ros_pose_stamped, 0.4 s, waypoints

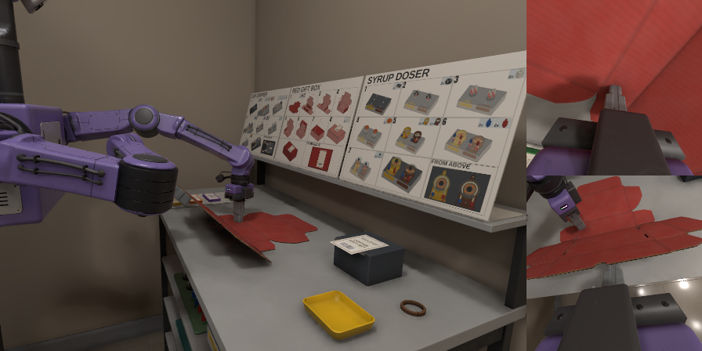R 439 -24 991, 71 4 -71, 5 -100 0, 0. L 637 98 876, -6 -3 -100, -90 -43 6, 0. Base. Camera 311 -922 1225, 37 91 -18, 93 -38 2
right_pose: {position: {x: 0.4388, y: -0.0240, z: 0.9906}, orientation: {x: -0.924, y: -0.025, z: -0.382, w: 0.011}}
right_gripper: {position: 0.0000}
left_pose: {position: {x: 0.6373, y: 0.0978, z: 0.8758}, orientation: {x: 0.846, y: -0.532, z: -0.015, w: 0.028}}
left_gripper: {position: 0.0000}
base: {forward: 0.0000, left: 0.0000, turn_left: 0.000}

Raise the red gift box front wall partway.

right_pose: {position: {x: 0.5057, y: -0.0188, z: 1.0606}, orientation: {x: -0.926, y: -0.026, z: -0.377, w: 0.008}}
left_pose: {position: {x: 0.6369, y: 0.0981, z: 0.8691}, orientation: {x: 0.848, y: -0.528, z: -0.016, w: 0.031}}
